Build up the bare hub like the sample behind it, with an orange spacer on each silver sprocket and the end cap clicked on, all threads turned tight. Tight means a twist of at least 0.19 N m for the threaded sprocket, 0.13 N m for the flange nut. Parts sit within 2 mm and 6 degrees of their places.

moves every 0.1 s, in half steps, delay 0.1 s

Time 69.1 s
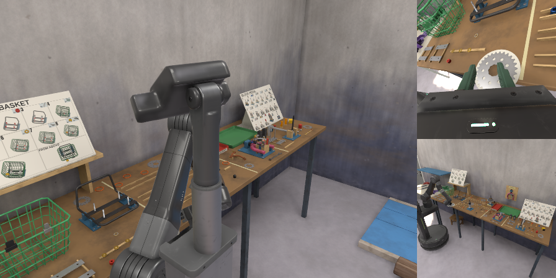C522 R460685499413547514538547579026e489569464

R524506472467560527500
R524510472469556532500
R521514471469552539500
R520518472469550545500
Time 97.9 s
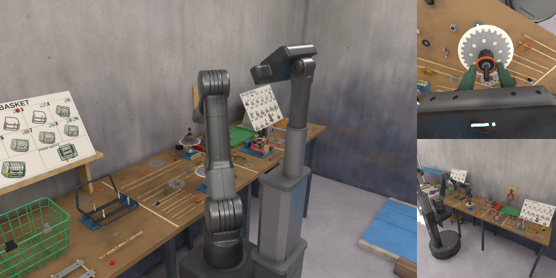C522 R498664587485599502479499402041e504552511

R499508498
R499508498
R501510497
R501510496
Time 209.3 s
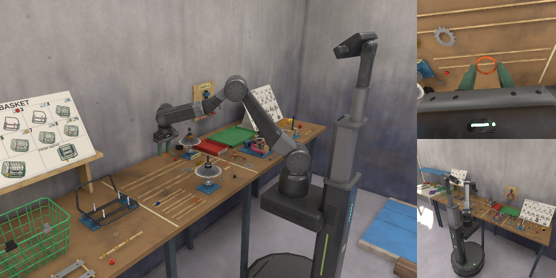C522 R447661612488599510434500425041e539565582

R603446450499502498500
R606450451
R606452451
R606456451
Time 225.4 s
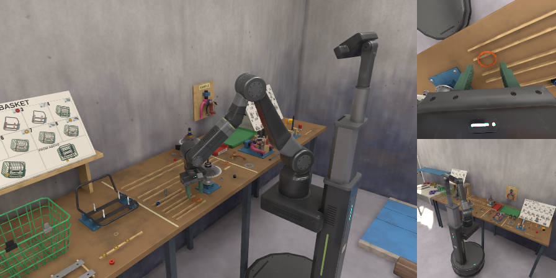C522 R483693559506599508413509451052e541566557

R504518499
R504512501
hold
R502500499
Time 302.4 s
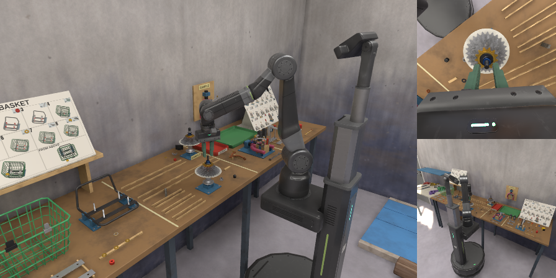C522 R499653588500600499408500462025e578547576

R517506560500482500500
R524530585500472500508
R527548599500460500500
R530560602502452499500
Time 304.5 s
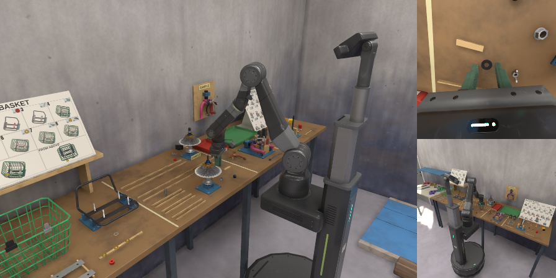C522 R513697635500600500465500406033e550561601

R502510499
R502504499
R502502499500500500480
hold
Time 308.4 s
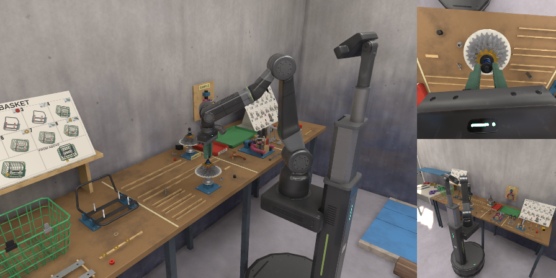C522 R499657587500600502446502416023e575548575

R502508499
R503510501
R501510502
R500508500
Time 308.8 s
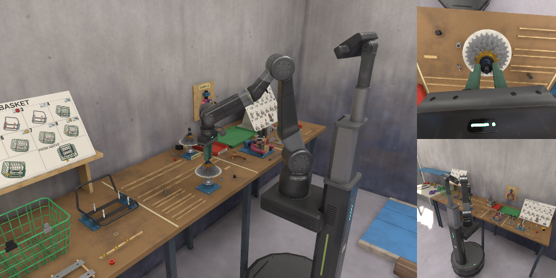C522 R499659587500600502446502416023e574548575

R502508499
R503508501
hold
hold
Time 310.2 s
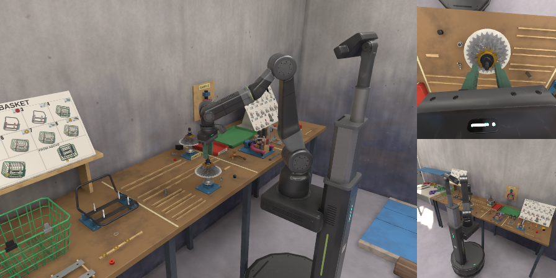C522 R499653588500600502447502415032e579547576

R549500548494458506500
R557520558491440510493
R554536555492432513500
R542550547493428515500
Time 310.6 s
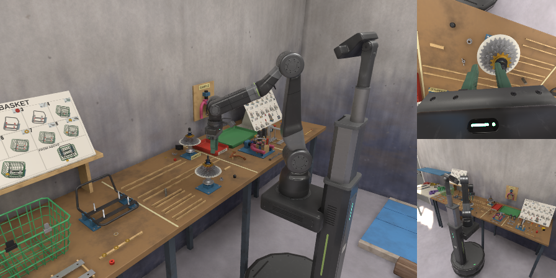C522 R509654598495600495479494402029e587545579

R532560535495428517500
R520570525498428518500
R512576515499428520500
R505578509499432522500
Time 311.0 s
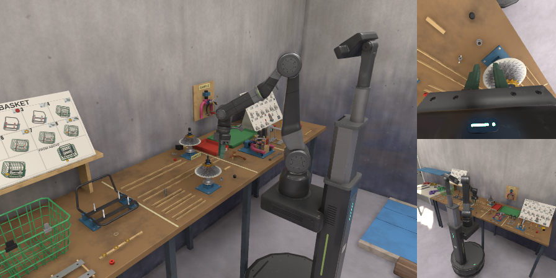C522 R515668605487598486533491406025e581547583

R502580506501438521500
R501574502502452516500
R500560500501468510500
R500538500500482506500
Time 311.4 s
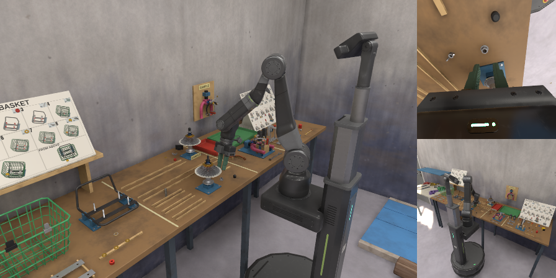C522 R515685606481596479569498427025e567551589

R502516499
hold
hold
hold
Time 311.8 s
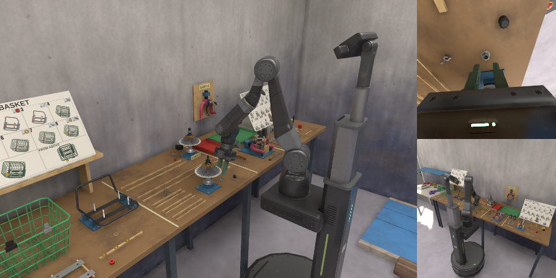C522 R515689606480596478572500431025e565552590

hold
R500514500
R500528500500502500500
R500532500
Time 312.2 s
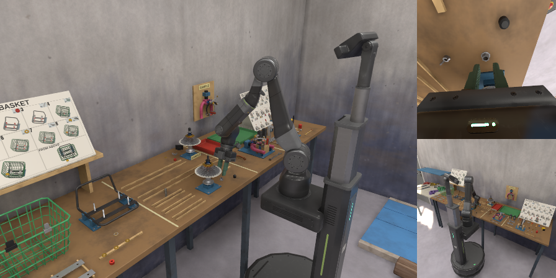C522 R515692606480596478572499430025e561553591

R503528501
R503520501
R500510500
R500504500
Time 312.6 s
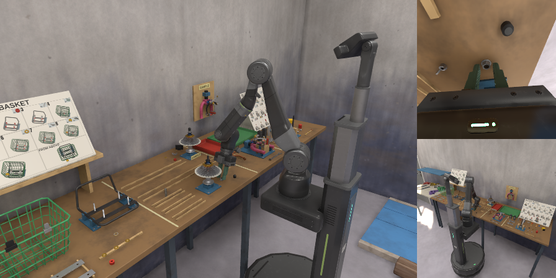C522 R515697606480596478572499430025e557556593

hold
hold
R502498499500500500482
hold
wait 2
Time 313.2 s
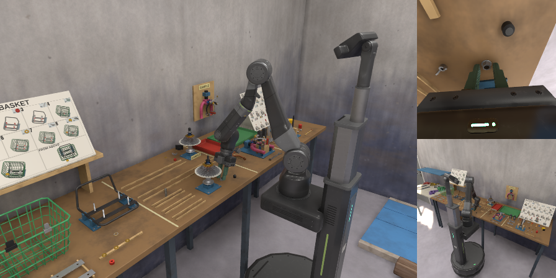C522 R515697606480596478572499430024e557556593

hold
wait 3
R502494499
R502484499
R502468499503492501500
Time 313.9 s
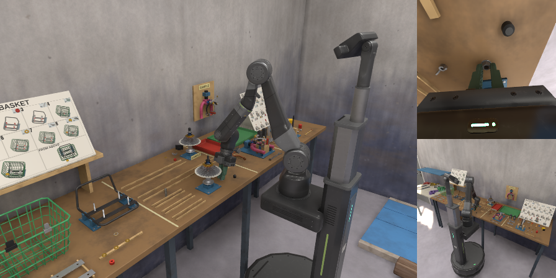C522 R515696606480596478572499430014e558555593

R503454501504482501500
R504436501508464497500
R504424501509448497500
R503422501511436496500
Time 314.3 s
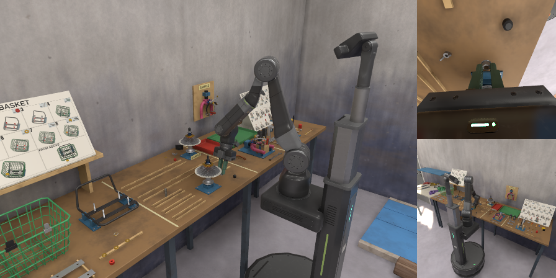C522 R516684606485597479584501446014e569550588

R502424499509430497500
R498428494507428495500
R493432492505428496500
R486436486502428495500
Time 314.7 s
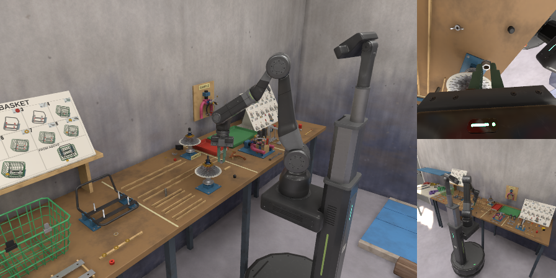C522 R515668606498598481600501497014e577547584

R484440478498428494500
R477444470495428493500
R470448464494430494500
R465456455492432494500
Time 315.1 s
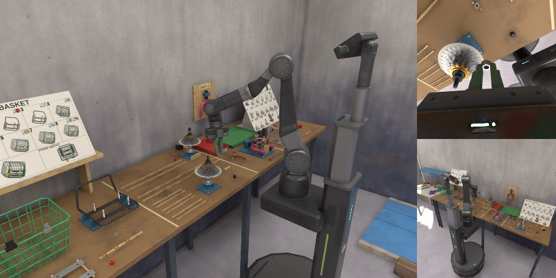C522 R511655600513598483587497550014e575548581

R460464448489434493500
R458476449490448495500
R465488455492464496500
R479506471496480499500
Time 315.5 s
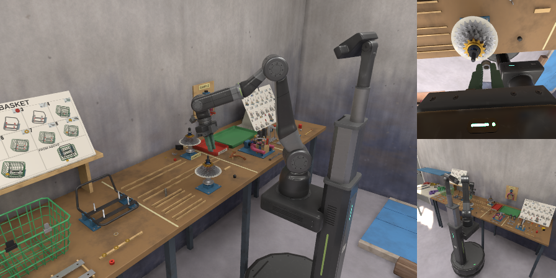C522 R502648589524596485557498582014e567550578

R492520488498494501500
R499516498
hold
hold
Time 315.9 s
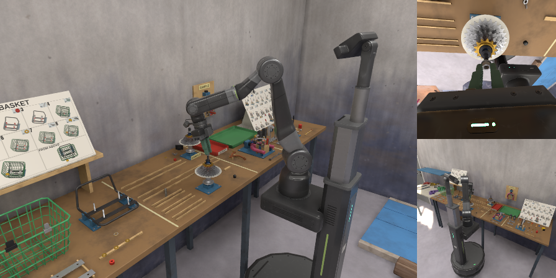C522 R500651587526596485552499585014e565551578

hold
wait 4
R504502501
R504506501
R504508499
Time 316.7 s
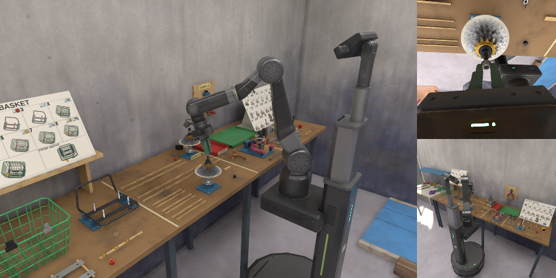C522 R500651587525596485553499585014e565551578

R502508499
R503508501
R503510501
R503510501
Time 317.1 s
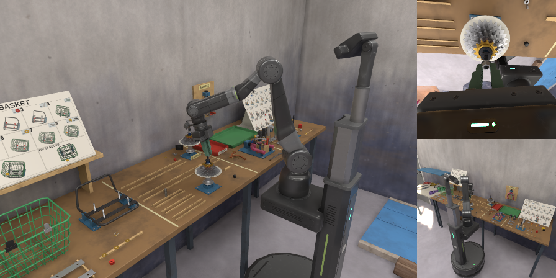C522 R500653587525596485553499585014e564551578

R502508499
R503508501
R503510501
R503510501
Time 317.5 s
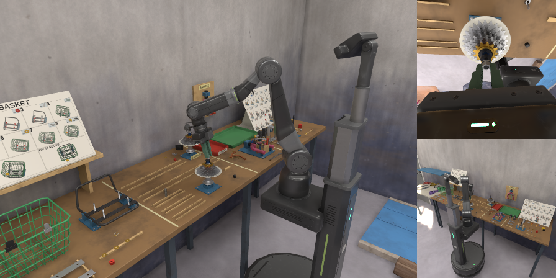C522 R500656587525596485553499585014e563552578

R503508501
R503506501
hold
R503498501
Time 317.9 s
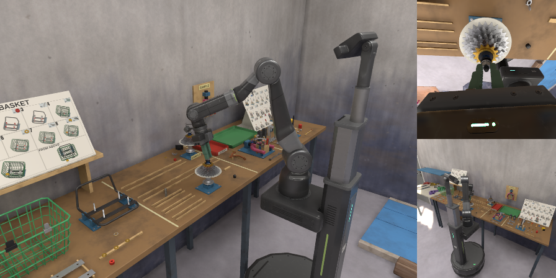C522 R500657587525596485553499585014e562552578

hold
hold
hold
hold
hold
R503498501500500500511
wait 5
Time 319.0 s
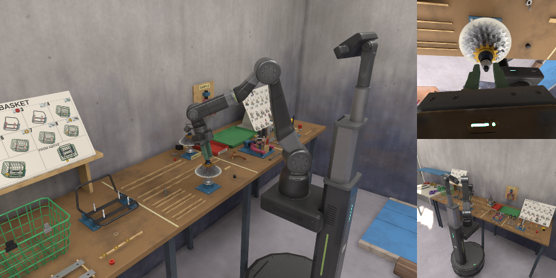C522 R500657587525596485553499585025e562552578

hold
R503498501503500503500
R503496501506500511500
R501498502511500519500
R499500503516500526500
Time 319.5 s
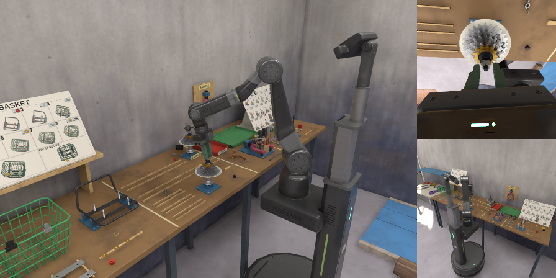C522 R500657587518598490553499585025e566550577

R499502503516500528500
R501504502514500527500
R500504500508500516500
R500500500504500505500
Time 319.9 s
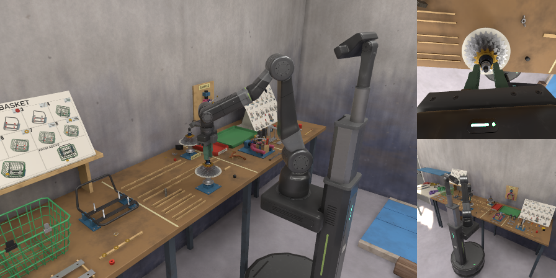C522 R499658587501600499553500585025e575548576

hold
R501500502500500500482
hold
hold
R502498499
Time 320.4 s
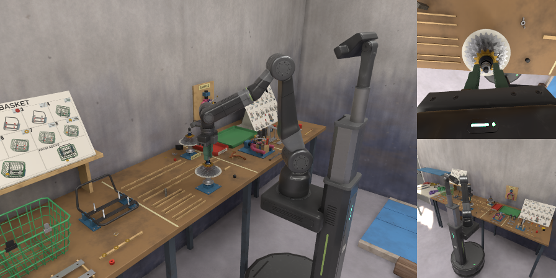C522 R499658587500600500553500585016e575548576

hold
hold
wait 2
R503498501500550500500
R503498501500598500500
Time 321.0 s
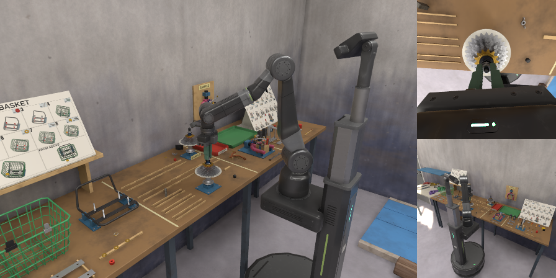C522 R499658587500600500557500582014e575548576

R503498501500614500500
R503498501500616500500
R503498501500616500500
R503498501502616499500
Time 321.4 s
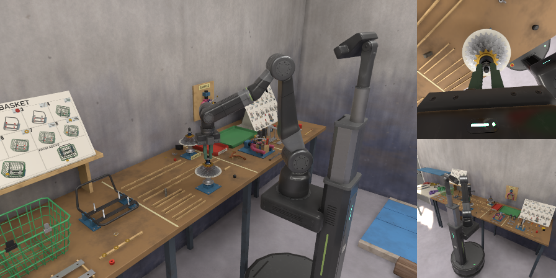C522 R499658587500600500599500510014e575548576

R503498501502616499500
R504500501500616500500
R504500501500616500500
R505500502500616500500
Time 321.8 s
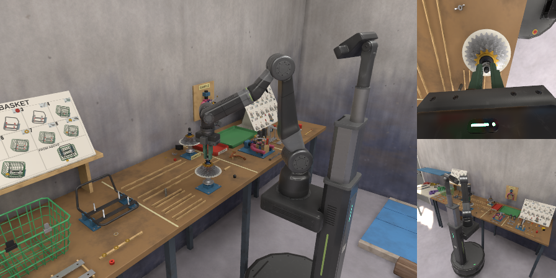C522 R499658587500600500572500430014e575548576

R504500501500616500500
R504500501500616500500
R504500501500616500500
R504500501499616498500
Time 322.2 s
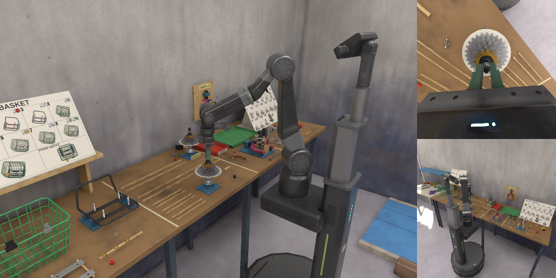C522 R499658587500600500492500400014e575548576

R504500501499616498500
R504500501500618500500
R504500501500618500500
R504500501500616500500
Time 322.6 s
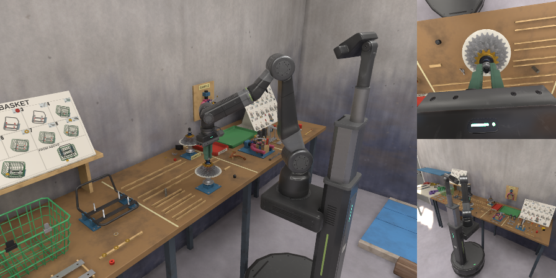C522 R499658587500600500418500443014e575548576

R504500501500616500500
R504500501500616500500
R504500501500616500500
R504500501500616500500
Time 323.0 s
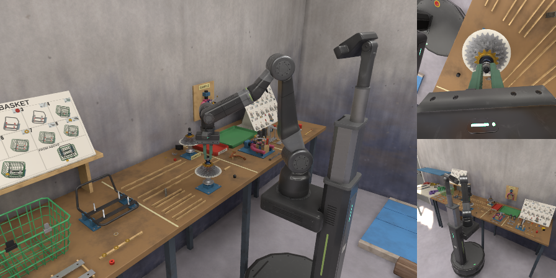C522 R499658587500600500404500527014e575548576

R504500501500616500500
R503500501500608500511
R503500501500568500500
R503500501500524500500
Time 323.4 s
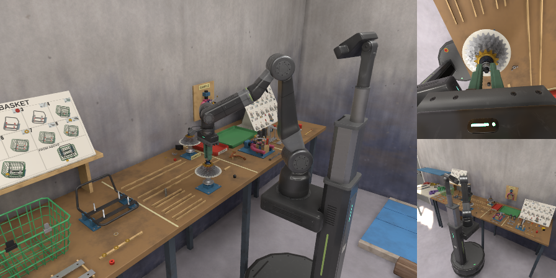C522 R499658587500600500453500588014e575548576

hold
hold
hold
R502498499500492500500
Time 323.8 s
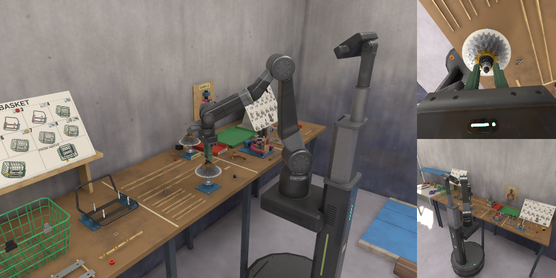C522 R499658587500600500457500590025e575548576

R502496499500452500500
R502494499500408500500
R503496501500388500500
R501498502500386500500
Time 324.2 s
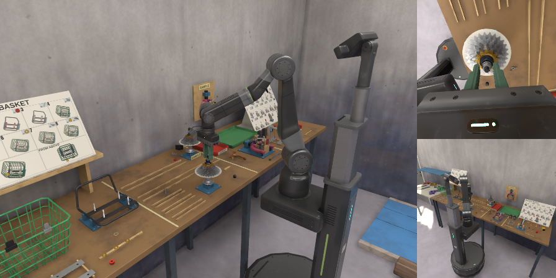C522 R499658587500600500421500561025e575548576

R501498502498386501500
R502498499498384501500
R502500499500384500500
R503500501500384500500
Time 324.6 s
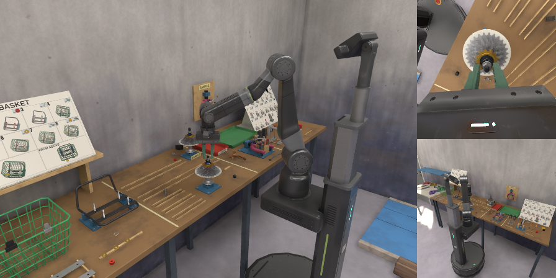C522 R499657587500600500402500479025e575548576

R501500502500386500500
R503498501500386500500
R502498499500384500500
R502498499500384500500
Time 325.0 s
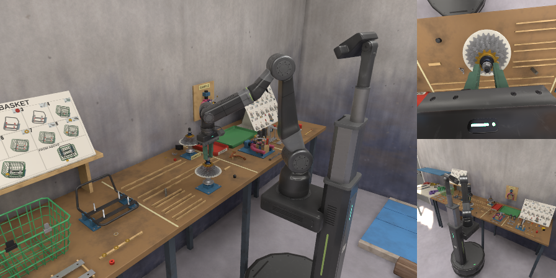C522 R499657587500600500453500412025e575548576

R501500502500386500500
R501500502500386500500
R502500499500384500500
R502498499500384500500
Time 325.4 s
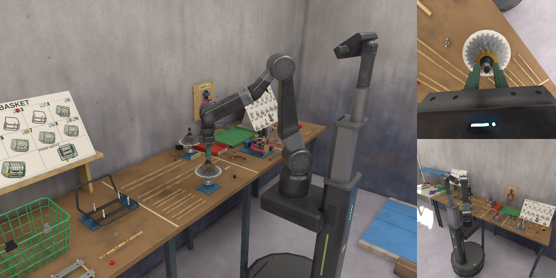C522 R499658587500600500538500407025e575548576

R503498501500384500500
R503500501500386500500
R503500501500386500500
R500498500500384500500
